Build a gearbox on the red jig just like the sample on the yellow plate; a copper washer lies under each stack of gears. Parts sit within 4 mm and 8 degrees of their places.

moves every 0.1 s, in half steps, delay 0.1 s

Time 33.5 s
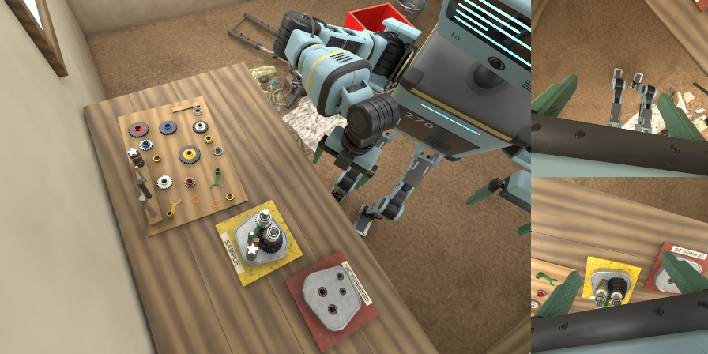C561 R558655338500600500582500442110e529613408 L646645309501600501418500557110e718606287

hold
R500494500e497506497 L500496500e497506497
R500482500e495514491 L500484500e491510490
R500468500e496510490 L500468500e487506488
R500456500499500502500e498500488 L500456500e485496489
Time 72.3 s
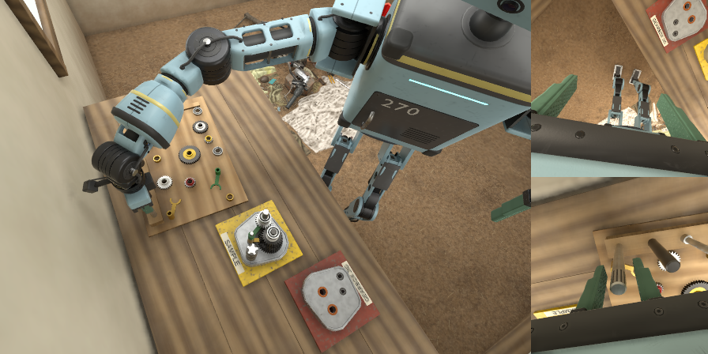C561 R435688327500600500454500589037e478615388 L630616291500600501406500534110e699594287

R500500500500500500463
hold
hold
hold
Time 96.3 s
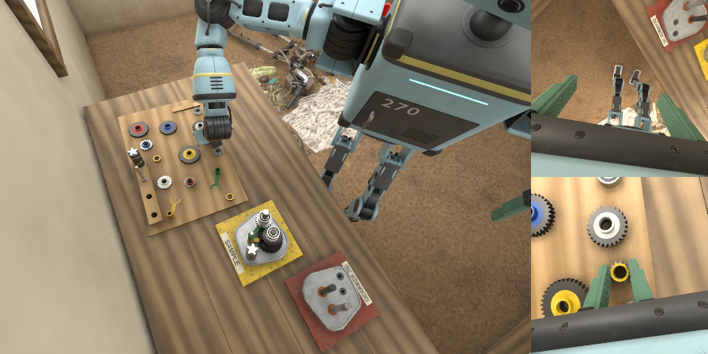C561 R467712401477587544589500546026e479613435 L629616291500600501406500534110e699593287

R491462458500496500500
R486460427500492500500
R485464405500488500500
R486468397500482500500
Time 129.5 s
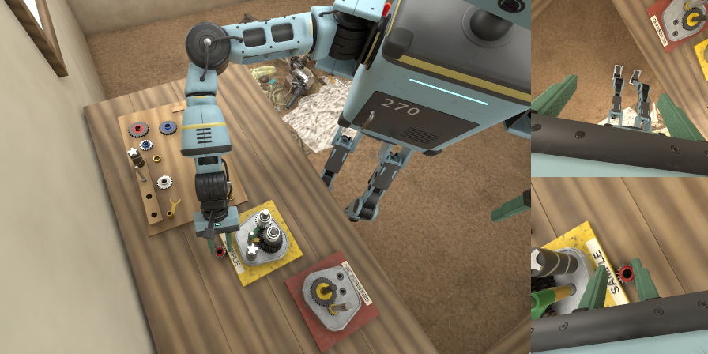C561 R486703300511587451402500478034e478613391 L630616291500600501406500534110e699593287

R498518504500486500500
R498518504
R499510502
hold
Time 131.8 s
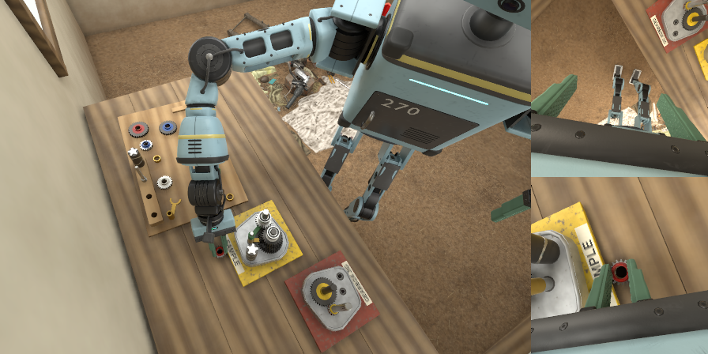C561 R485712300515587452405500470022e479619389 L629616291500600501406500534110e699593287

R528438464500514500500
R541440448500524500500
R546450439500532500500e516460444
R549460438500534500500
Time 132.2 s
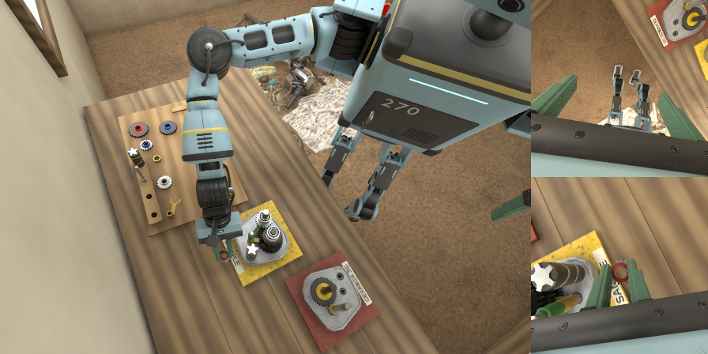C561 R490700293510587451402500480022e479612386 L629615291500600501406500534110e699593287

R547466444500534500500
R546470450500536500500
R547470454500536500500
R548472457501536498500e532488444
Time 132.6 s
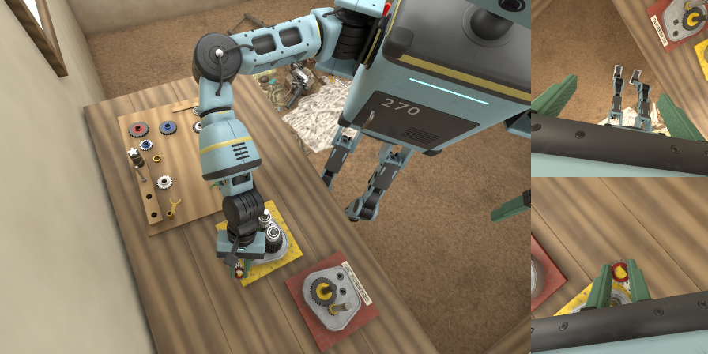C561 R501692280496587450400499506022e484607373 L629616291501600501406500534110e699593287

R549474459501536498500
R549474464500534500500
R550474468500534500500
R551472471500536500500
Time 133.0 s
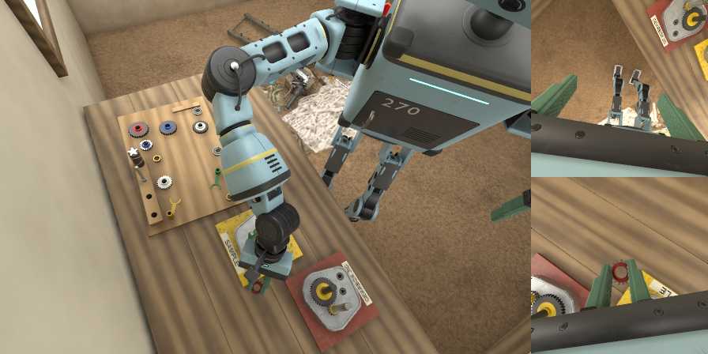C561 R511686272484587453405500533022e491605361 L630616291501600501406500534110e699593287

R554472474500534500500
R559474477500534500500e552486446
R560474479500534500500
R561472484501534503500
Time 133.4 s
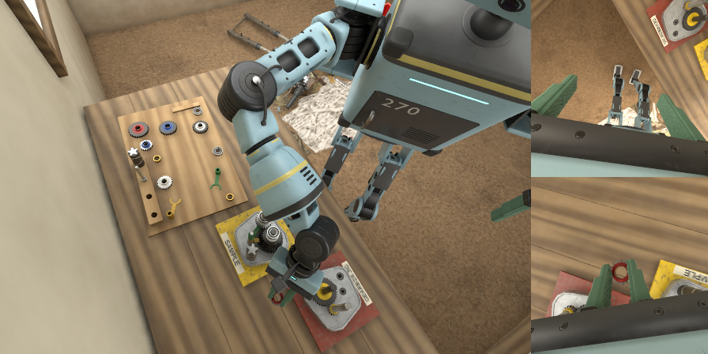C561 R524679266472587459418500557022e502603349 L629616291501600501406500534110e699593287

R564468485500534500500
R572470488500534500500
R577470492500534500500
R584470495500534500500
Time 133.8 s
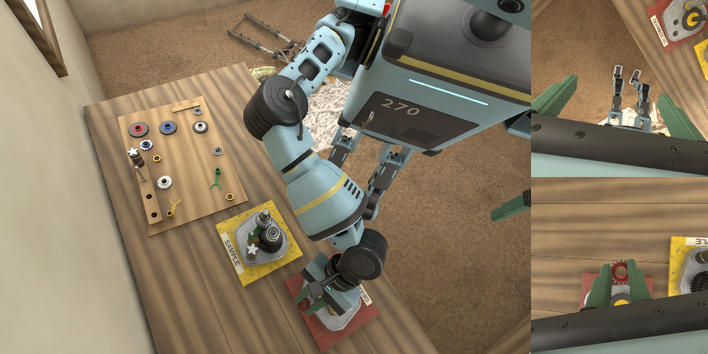C561 R538673262462587468435500576022e515602339 L629616291501600501406500534110e698593287

R586472496500530500500
R578484499500518500500e572496471
R566496501500508500500e558498480
R540508501
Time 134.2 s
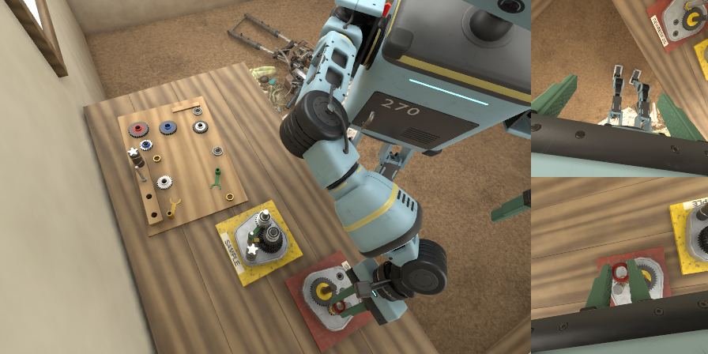C561 R556668262456587476453500588022e532601331 L630616291500600501406500534110e699593287

R519516501
R504510500
hold
hold
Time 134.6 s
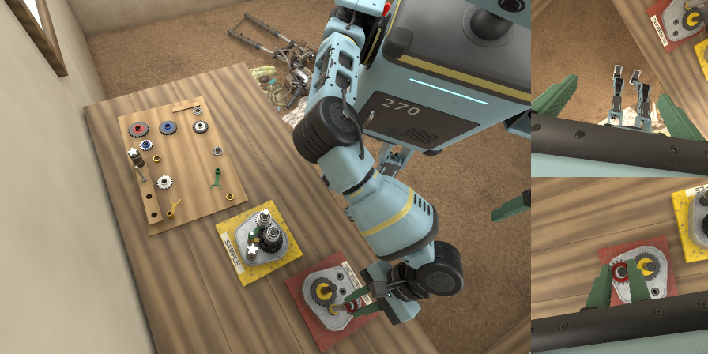C561 R562670262456587477454500589022e537602330 L629616291501600501406500534110e699593287

R501504498
R499510497
R501514498
R500516500
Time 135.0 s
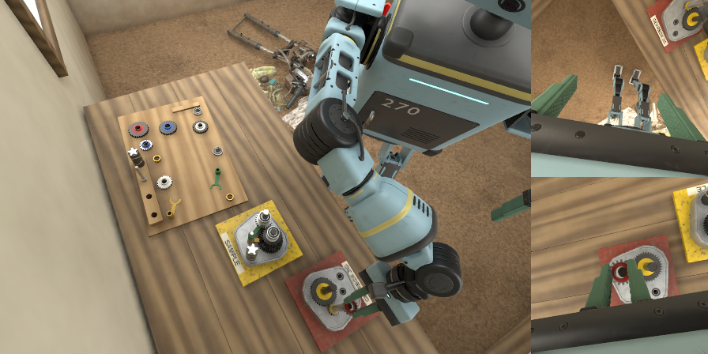C561 R562671261456587477454500589022e537603329 L630616291500600501406500534110e699593287

R500514500
R498508499
R500504500
hold
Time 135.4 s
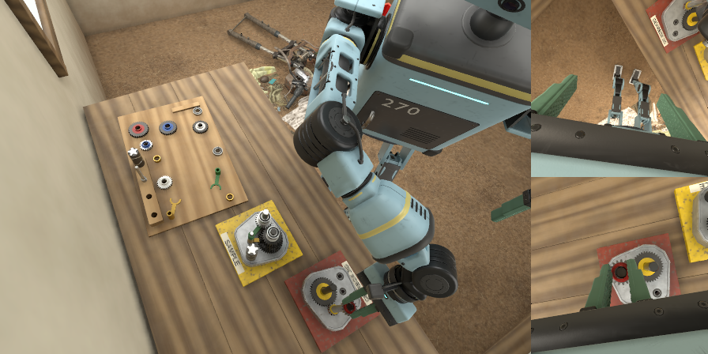C561 R562674261456587477454500589022e538605329 L630616291500600501406500534110e699593287

R500500500
hold
R500500500
R500506500
R500516500
R500532500
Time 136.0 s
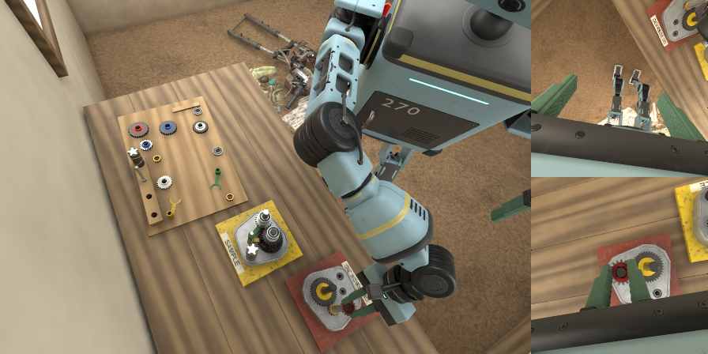C561 R562675261456587477454500589022e538606329 L630616291500600501406500534110e699593287

R500544500
R500554500
R500558500
R502558501
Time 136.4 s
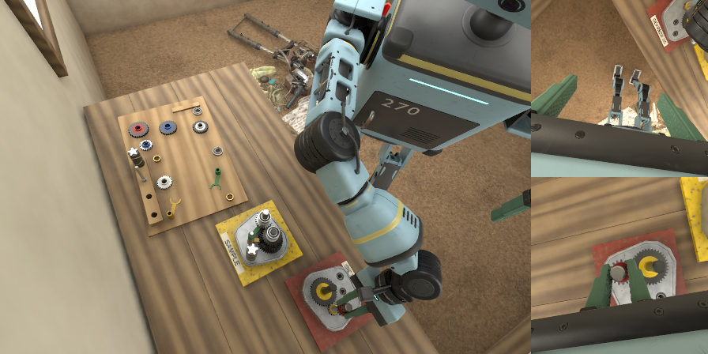C561 R562687261456587477454500589022e540613329 L630616291500600501406500534110e699593287

R502552501
R500542500
R500530500
R501522498
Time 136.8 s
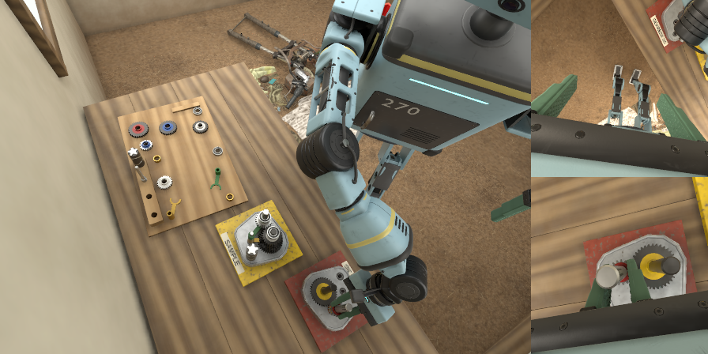C561 R562696261456587477454500589022e541618329 L630616291500600501406500534110e699593287

R501516498
R501508498
hold
hold
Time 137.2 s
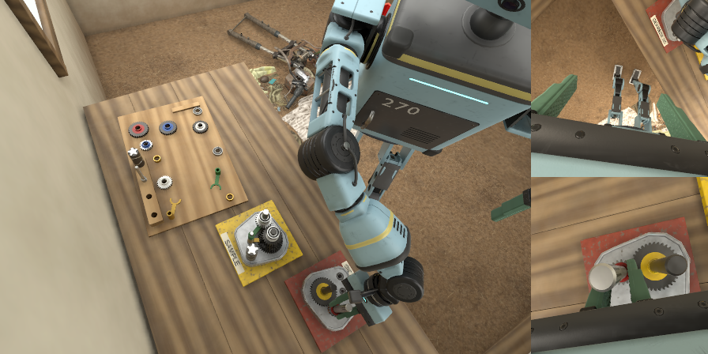C561 R562698262455587477454500589022e543620329 L630615291500600500406500534110e699593287

R501504498500500500510
R501500498
R500484500
R499464502
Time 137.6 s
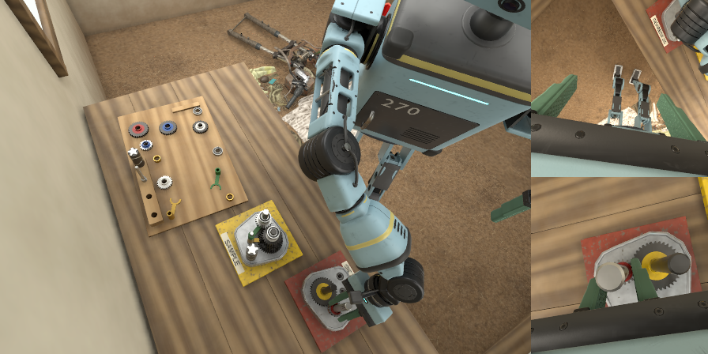C561 R562698261455586477454499589032e543620329 L630616291500600501406500534110e699593287

R499438502
R500418500
R498408499
R495414502e483440504
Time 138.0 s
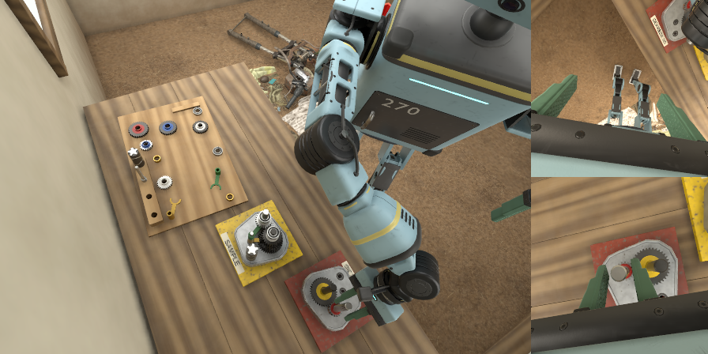C561 R562681261455586477454500589032e538609329 L630616291500600501406500534110e699593287

R476432516
R452452532501500498500
R430474545502500494500
R413488553505502493500
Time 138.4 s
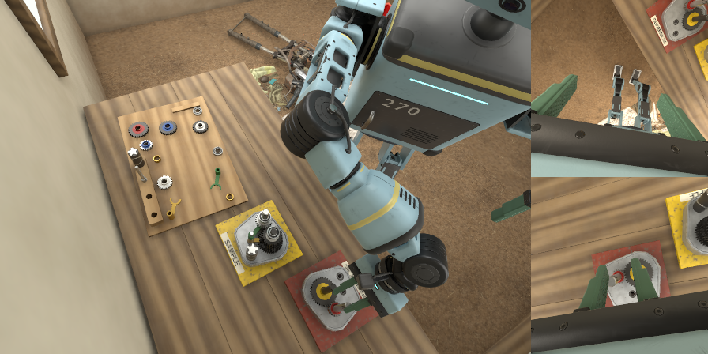C561 R555670266457587477453500588032e531601332 L630616291500600501406500534110e699593287

R411498559505502493500
R410502561505500493500
R411504559506500491500
R412506557506500490500e422494570
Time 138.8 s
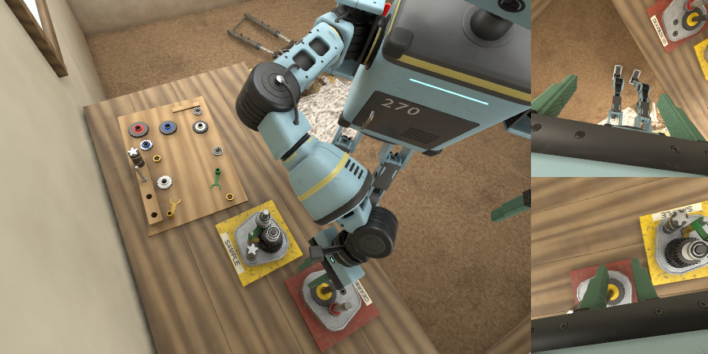C561 R533669281462590480454500589032e505598347 L630616291500600501406500534110e699593287

R411508559506500490500e427496574
R413506560506500490497e431500580
R413508560506500490500e440506579
R411506559506500491500e447502582
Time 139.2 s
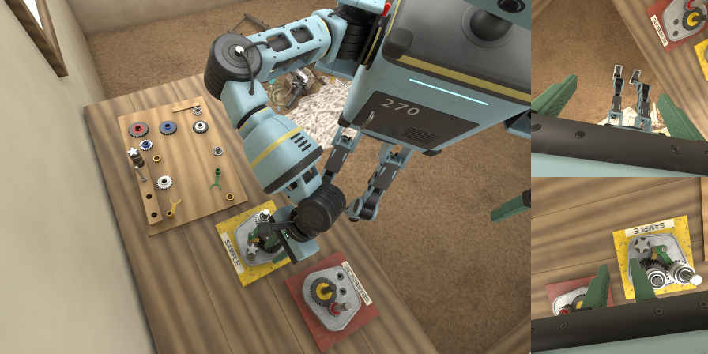C561 R516670292469594483453500589029e493598360 L629616291500600501406500534110e699594287

R411508559506500490500
R412506557506502490500
R411508559506502490500
R413508560506500490500
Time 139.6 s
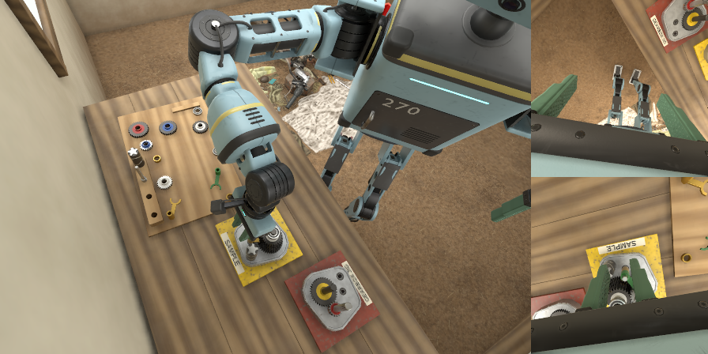C561 R496672306476596488454500589029e482599379 L630616291500600501406500534110e699593287

R412506557506500490500
R412506557505500489500
R411508559505500489500e488504566
R411508559506500490500
